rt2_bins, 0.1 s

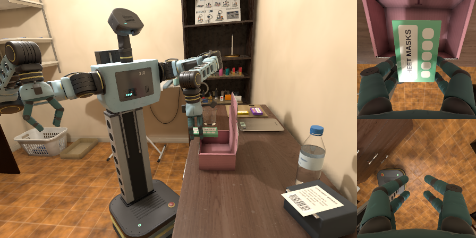R 303 -419 1052, 14 1 -99, 2 -100 0, 30, tips 18 -23 131, 19 23 131, -19 23 131, -19 -23 131. L 474 72 913, 6 6 -100, 70 -72 0, 69, tips 19 42 131, 19 -43 131, -19 -42 131, -19 42 131. Base. Camera 1044 -452 1270, -75 56 -36, 62 78 -7

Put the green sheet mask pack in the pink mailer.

0 128 128 128 128 128 128 185 128 128 128 128 128 128 128 128 128 128 128 128 137 136 128 128 128 126 132 128 128 128 128 128 128 128 128 128 128 128 128 128 128 128
